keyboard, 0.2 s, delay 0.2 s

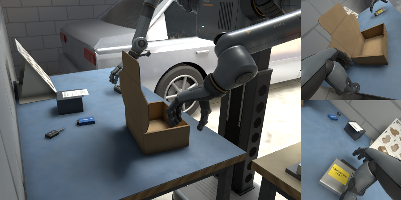R -139 450 1385, -1 100 -3, -83 -3 -56, 96, tips 17 -30 113, 31 122 113, 6 123 114, -20 123 111. L 107 346 674, -8 100 5, 86 9 -51, 51, tips 17 -13 123, 27 -81 125, 6 -81 124, -16 -81 121. Base. Camera 1306, 0 38 93, 100 1 0

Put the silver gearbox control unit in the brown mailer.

R> f14 s1
